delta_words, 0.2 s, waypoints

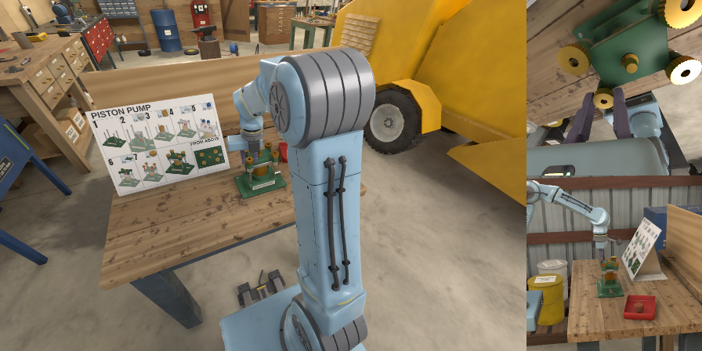R -32 421 523, 0 100 1, 99 0 17, 26. Base. Camera 573, 0 69 73, 100 0 0

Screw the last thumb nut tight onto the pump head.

R right 0 tipaway 0 open 11 B501500500
